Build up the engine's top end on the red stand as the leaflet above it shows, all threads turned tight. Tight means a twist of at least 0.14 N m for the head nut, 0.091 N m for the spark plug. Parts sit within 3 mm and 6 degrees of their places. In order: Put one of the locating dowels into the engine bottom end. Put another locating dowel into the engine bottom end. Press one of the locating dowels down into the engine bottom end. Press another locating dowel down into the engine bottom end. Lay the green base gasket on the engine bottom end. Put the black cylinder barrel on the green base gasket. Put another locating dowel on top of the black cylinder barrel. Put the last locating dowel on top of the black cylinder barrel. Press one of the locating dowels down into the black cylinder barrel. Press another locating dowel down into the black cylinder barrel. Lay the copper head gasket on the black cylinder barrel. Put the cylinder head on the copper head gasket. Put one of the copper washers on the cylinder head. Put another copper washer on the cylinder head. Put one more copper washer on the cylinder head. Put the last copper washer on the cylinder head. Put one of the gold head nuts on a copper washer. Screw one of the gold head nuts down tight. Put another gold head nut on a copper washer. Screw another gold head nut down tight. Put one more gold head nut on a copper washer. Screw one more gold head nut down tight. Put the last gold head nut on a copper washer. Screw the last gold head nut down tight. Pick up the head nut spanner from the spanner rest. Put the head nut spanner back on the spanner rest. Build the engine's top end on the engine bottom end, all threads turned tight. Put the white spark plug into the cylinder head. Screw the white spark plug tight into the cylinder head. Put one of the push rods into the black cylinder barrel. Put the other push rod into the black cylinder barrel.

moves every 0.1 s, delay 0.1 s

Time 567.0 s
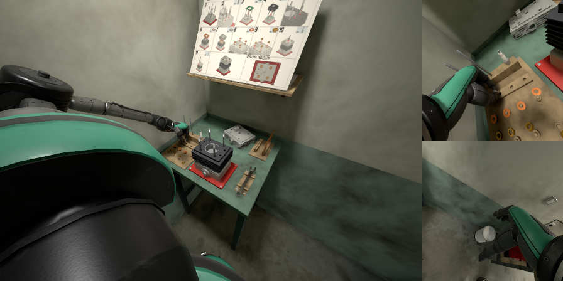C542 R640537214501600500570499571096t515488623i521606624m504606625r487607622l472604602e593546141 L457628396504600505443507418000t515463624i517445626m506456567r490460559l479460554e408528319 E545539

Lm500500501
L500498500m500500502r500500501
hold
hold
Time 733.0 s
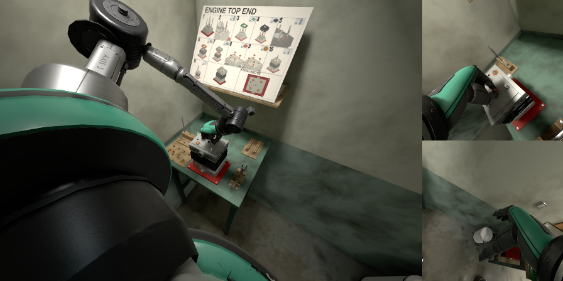C545 R644537223501600500568499573096t515488623i521606624m504606625r487607622l472604602e601550154 L500610357494600505566508425000t515461625i516445626m507456564r490458557l478459552e452514339 E543545

Lm500503504r501503504
Lm500502505r500501505l500500503
Lr500501504l500500502
Lr500499503
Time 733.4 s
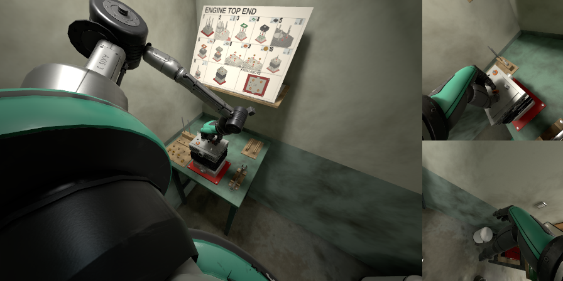C545 R644537223501600500568499573096t515488623i521606624m504606625r487607622l472604602e601550154 L500610357494600505566508425006t515469625i515438626m507458569r490460562l478460556e452514339 E543545

Lm499500502r500500502l501500501
L500499499r500500502l501500501
Lm500500502
L501498498m500499502l500501501
L502498498
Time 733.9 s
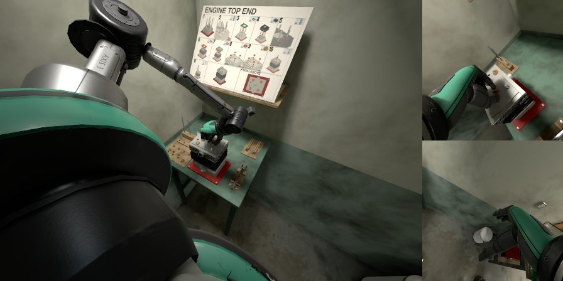C545 R644537223501600500568499573096t515488623i521606624m504606625r487607622l472604602e601550154 L500610357494600505566508425006t515469625i515437626m506458572r490460566l479460558e452514339 E543545

L503498497m500499501
L503499497m500499501
L503499497l501500501
L503498497
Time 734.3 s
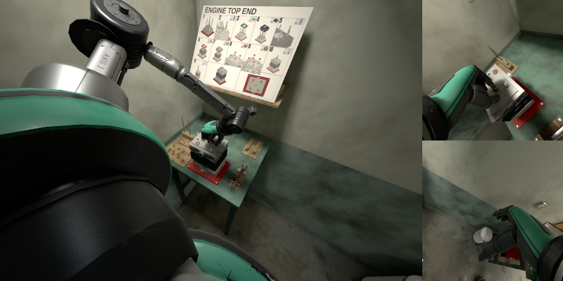C545 R644537223501600500568499573096t515488623i521606624m504606625r487607622l472604602e601550154 L501610356494600505566508425007t515469625i515437626m506457574r490460566l478461559e453513339 E543545

L502497497
L502495497
L501492498
L501489499
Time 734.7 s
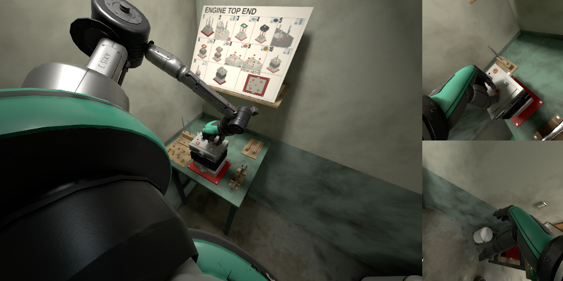C545 R644537223501600500568499573096t515488623i521606624m504606625r487607622l472604602e601550154 L502608355494600505566508425007t515469625i515437626m506456574r490460566l479461560e453513339 E543545

L500485500
L499483501
L499485501
L499489501
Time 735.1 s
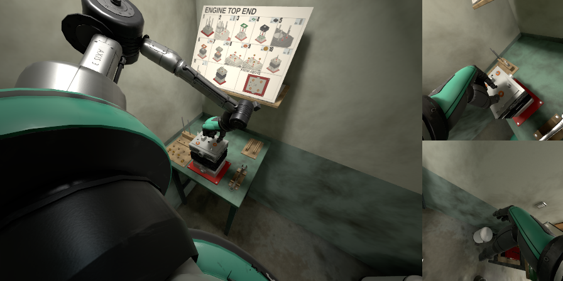C545 R644537223501600500568499573096t515488623i521606624m504606625r487607622l472604602e601550154 L502603355495600505566508425007t515469625i515437626m506456574r490460566l479461560e451511338 E543545

L499494500
L500497500
hold
hold
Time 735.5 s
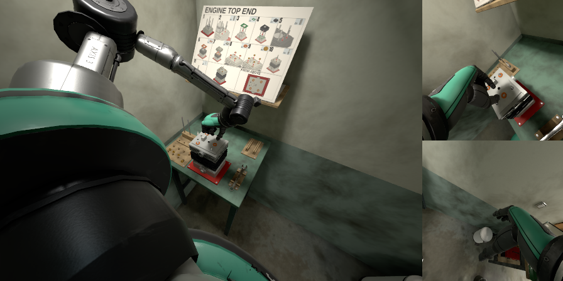C545 R644537223501600500568499573096t515488623i521606624m504606625r487607622l472604602e601550154 L502600355494600505566508425007t515469625i515437626m506456574r490460566l479461560e449510337 E543545

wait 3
Lt500501500i500498500
Lt500510502i499488502
Lt500525502i499472502
Lt500536499i500464498
Lt501532496i501472495
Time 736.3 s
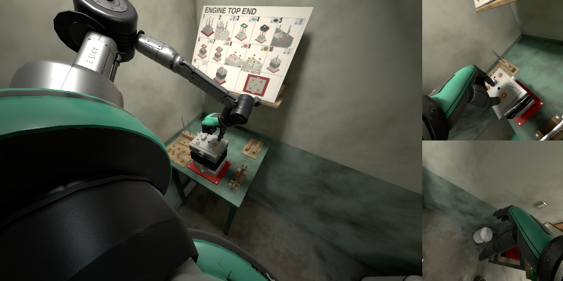C545 R644537223501600500568499573096t515488623i521606624m504606625r487607622l472604602e601550154 L502600355494600505566508425026t515480627i514423628m506456575r490460566l479461560e450510337 E543545

Li501485496
Lt500508498
hold
hold
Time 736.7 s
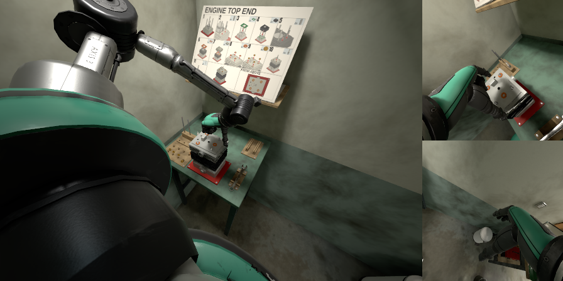C545 R644537223501600500568499573096t515488623i521606624m504606625r487607622l472604602e601550154 L502600355494600505566508425072t515512623i515394624m506456575r490460566l479461560e450510337 E543545

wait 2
L500500500500503500500t500493501i500509502
L500500501499507499500t500488501i500515502
L500500501499512499500t500486500i500516496
L500500501499516499500t500488495i500512491
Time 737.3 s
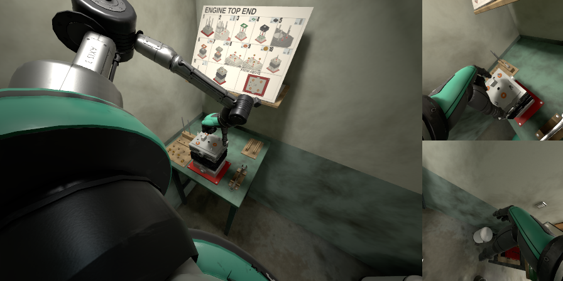C545 R644537223501600500568499573096t515488623i521606624m504606625r487607622l472604602e601550154 L502600355495600505563507422060t515505624i515403625m506456575r490460566l479461560e448510337 E543545

L501499501499519499500t500488489i500511484
L501498502498519499500t501488484i501511487
L502497503498519499500t501490487i501510492
L502497503498519500500t501489493i501510498
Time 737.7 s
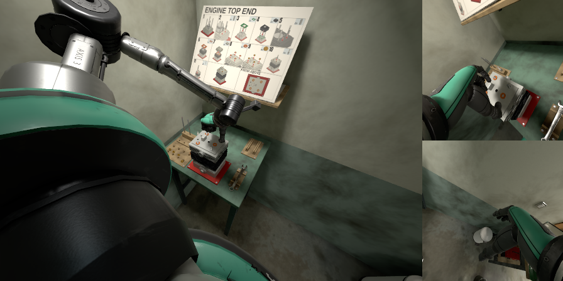C545 R644537223501600500568499573096t515488623i521606624m504606625r487607622l472604602e601550154 L503600356497600504542504409033t516488614i516422610m506456575r490460566l479461560e441510335 E543545

L502496503498519501500t501490498i501505500
L503496503497519501500t500496499i500504500
L503495503497519501500
L503495503497519501500t500501500i500501500
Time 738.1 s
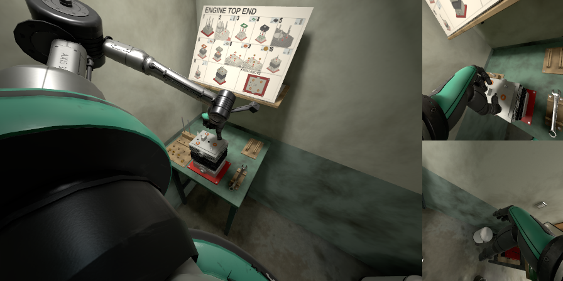C545 R644537223501600500568499573096t515488623i521606624m504606625r487607622l472604602e601550154 L504598357497600500516501401017t517476607i517431608m506456575r490460566l479461560e432512333 E543545

L503496503497518501500t500498500
L502497503497518501500t500500499i500502500m500500499l500500499
L501498502498519501500t500499500i500501500m500500499l500500499e479521493
L501498502498519500500t500499500i500501499
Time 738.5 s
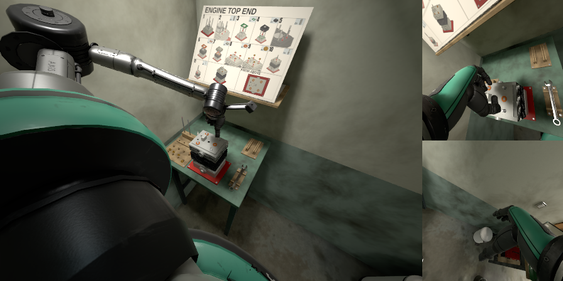C545 R644537223501600500568499573096t515488623i521606624m504606625r487607622l472604602e601550154 L505597358495600497490496401016t517476606i517432608m506456574r490460566l479461560e425516330 E543545

L500499501499518500500i500499500m500500501l500500501
L498501501499518500500
L498503500499519500500
L497505500500519499500
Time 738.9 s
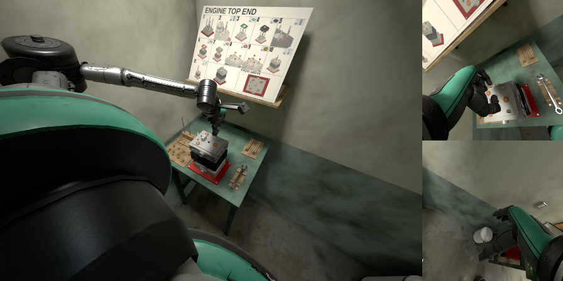C545 R644537223501600500568499573096t515488623i521606624m504606625r487607622l472604602e601550154 L505597358494600496464494407015t517475606i517432607m506456574r490460566l479461560e416527327 E543545

L497506499501518499500
L496507498501518498500
L495508498501518499500
L495508498501517499500
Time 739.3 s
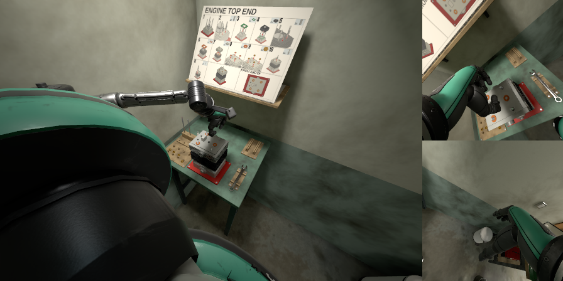C545 R644537223501600500568499573096t515488623i521606624m504606625r487607622l472604602e601550154 L504599358495600497441495420015t517475606i517432608m506456575r490460566l479461560e409547319 E543545

L496508498501517498500
L497508498501518498500
L497509497501518498500
L498510497500518498500
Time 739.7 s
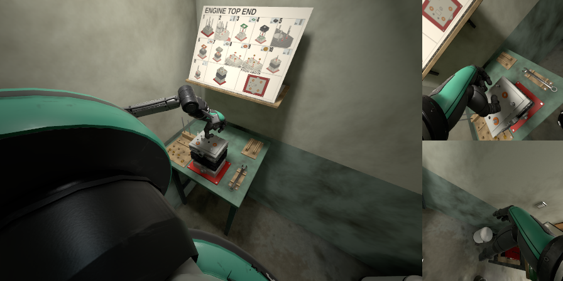C545 R644537223501600500568499573096t515488623i521606624m504606625r487607622l472604602e601550154 L502602357497600499423497437015t517475606i517432608m506456575r490460566l479461560e406557312 E543545

L498514497500515499500
L499517498500510499500
L500516499500505499500
L500513500
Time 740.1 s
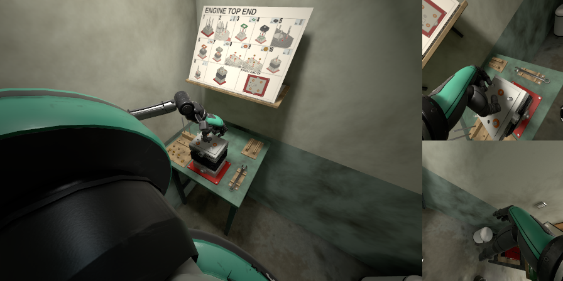C545 R644537223501600500568499573096t515488623i521606624m504606625r487607622l472604602e601550154 L502608356499600500411499454015t517475606i517432608m506456575r490460566l479461560e404559310 E543545

L500507500
hold
L500500500
hold
hold
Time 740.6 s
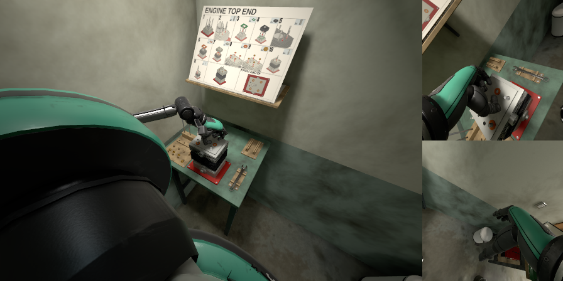C545 R644537223501600500568499573096t515488623i521606624m504606625r487607622l472604602e601550154 L502612356499600500411499455015t517475606i517432608m506456575r490460566l479461560e404559309 E543545

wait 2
L500501500
L500502500
L500505500
L500507500
L500509500500500501500
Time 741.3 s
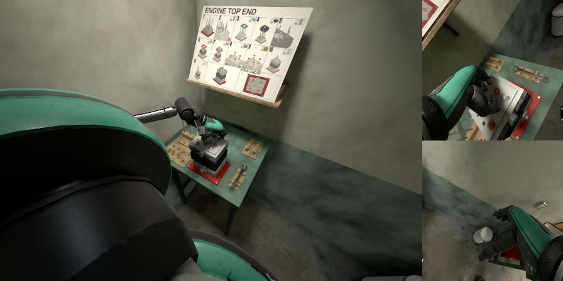C545 R644537223501600500568499573096t515488623i521606624m504606625r487607622l472604602e601550154 L502613356499600500411499455015t517475606i517432608m506456575r490460566l479461560e404559309 E543545

L500508500
L500506499
L500504499
hold
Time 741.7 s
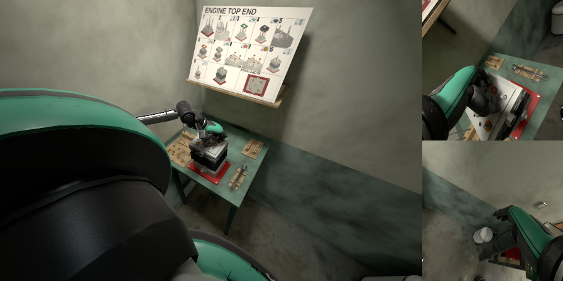C545 R644537223501600500568499573096t515488623i521606624m504606625r487607622l472604602e601550154 L502616356498600500411498455015t517475606i517432608m506456575r490460566l479461560e405559310 E543545

hold
Lt501498500i500502500
L500501500t501496501i501504501
Li500504501
Lt500496500i500504501
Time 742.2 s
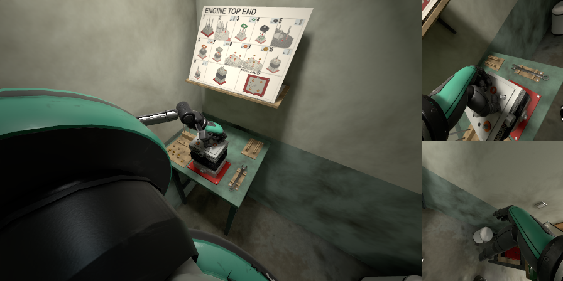C545 R644537223501600500568499573096t515488623i521606624m504606625r487607622l472604602e601550154 L502616356499600500411499455012t517473606i518434607m506456575r490460566l479461560e405559310 E543545

Li500505501
Li501505500
Lt500498500i501505500
Li500500501
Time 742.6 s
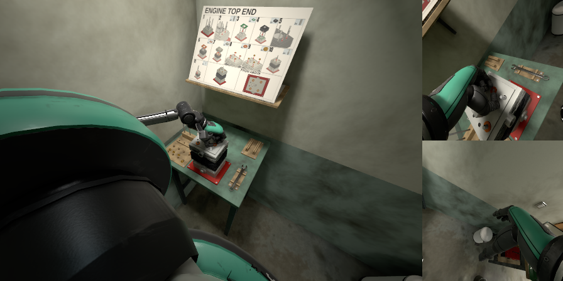C545 R644537223501600500568499573096t515488623i521606624m504606625r487607622l472604602e601550154 L502616356499600500411499455006t517469606i518440608m506456575r490460566l479461560e405559310 E543545

Lt500499499i500501500m500500499l500500499
Lt500497498i500503498m500500497r500500497l501500497
hold
L500500500t501496498i501505498m500500497r500500497l501500497
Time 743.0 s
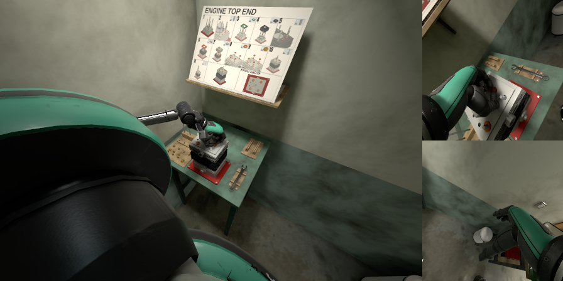C545 R644537223501600500568499573096t515488623i521606624m504606625r487607622l472604602e601550154 L502616356499600500411499455005t517468607i518440607m506456573r490460564l479461558e405559310 E543545

L500499500i501505499m500500497r500500497l500500497
L500496500m500500497r500500497
L500494500m500500497r500500497l500500498
L500491500
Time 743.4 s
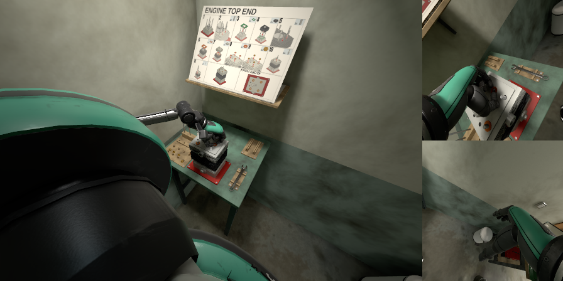C545 R644537223501600500568499573096t515488623i521606624m504606625r487607622l472604602e601550154 L502615356499600500411499455005t518468607i518440609m506456569r490460560l479461555e405559310 E543545

L500489500t500497498m500500497r500499498l500499498
L500487500
L500485500t500498498m500499498l500499499
L500487500t500499499i501504498r499499500l500499500
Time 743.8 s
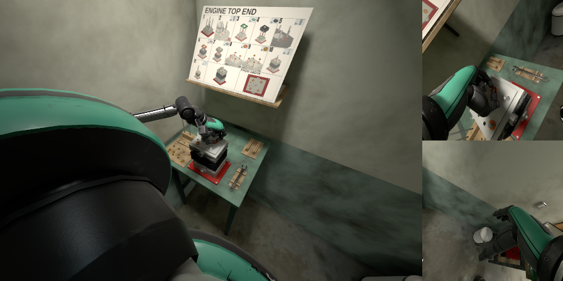C545 R644537223501600500568499573096t515488623i521606624m504606625r487607622l472604602e601550154 L502611356499600500411499455005t518468607i518440609m506456566r490459558l478460553e405559310 E543545

L500490500m500500501r500499501l500500501
Li500504498m500501502
Lr500500501l501500501
hold
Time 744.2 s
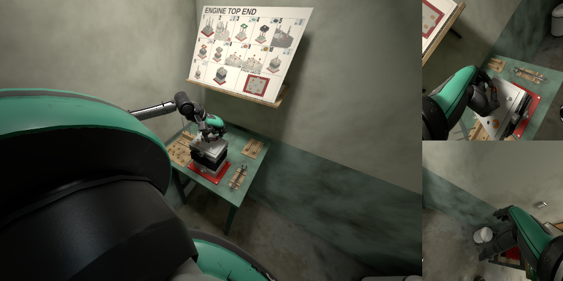C545 R644537223501600500568499573096t515488623i521606624m504606625r487607622l472604602e601550154 L502607356499600500411499455005t518468607i518440609m506456567r490458559l478460554e405559310 E543545

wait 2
L498498497500501499500
L495497493501501497500
L492498487501500496500
L489499483501500495500
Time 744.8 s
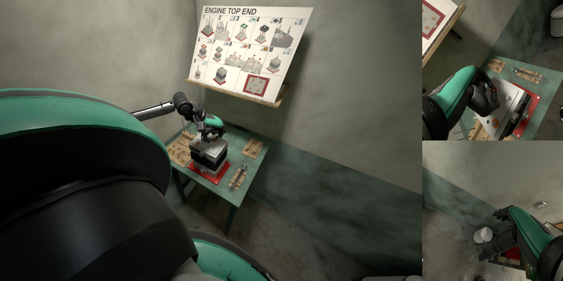C545 R644537223501600500568499573096t515488623i521606624m504606625r487607622l472604602e601550154 L501607354500600500410500456005t518468607i518440608m506456567r490459560l479459554e404561307 E543545

L491504486501500496500
L494509491501500498500
L498511496
L500509499
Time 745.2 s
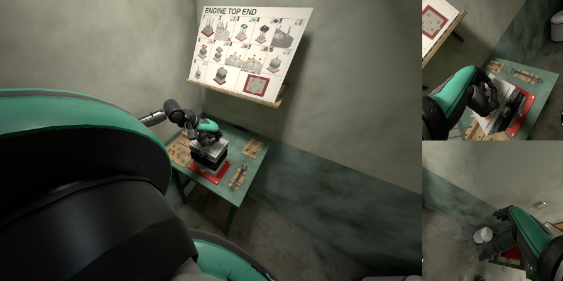C545 R644537223501600500568499573096t515488623i521606624m504606625r487607622l472604602e601550154 L498608349506600502410506456005t518468607i518440608m506456567r490459560l479459554e401567297 E543545

L500506500
hold
hold
hold
